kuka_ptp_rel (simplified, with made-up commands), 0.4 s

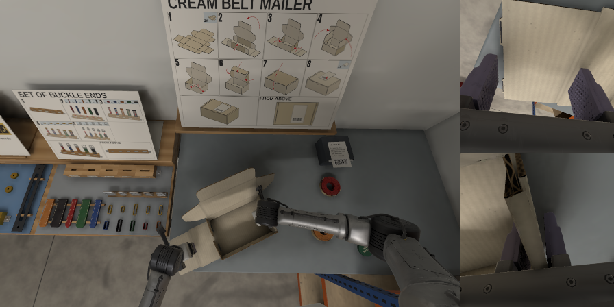R joints 17 34 -76 104 20 -84 55, 267 -160 36, 5 -16 -99, 28 -95 16, 18. L joints -31 13 -18 113 3 -79 37, 173 182 31, 1 -4 -100, 26 -96 4, 82. Torso joints 583. Base. Head -8 69. Camera 215 -8 886, 36 -5 -93, -14 -99 0

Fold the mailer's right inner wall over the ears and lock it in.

R: PTP_REL {A1 -0.01, A2 2.24, A3 0.90, A4 0.71, A5 4.65, A6 6.03, A7 -1.65}
R: GRIP(5.7)
L: PTP_REL {A1 0.03, A2 -0.02, A3 -0.01, A4 -0.17, A5 -0.01, A6 0.13, A7 -0.01}
SET_torso({t1 0.8})
